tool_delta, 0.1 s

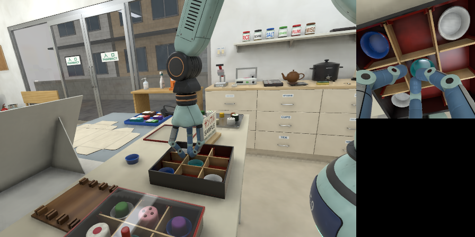R 18 252 505, 0 100 -1, 92 0 38, 11, tips 0 -23 146, 8 4 147, -7 4 146. Base. Camera 320, -2 27 96, 100 7 0

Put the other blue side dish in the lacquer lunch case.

R520480468500500500499t500501500i500500500m500500500 B500500500
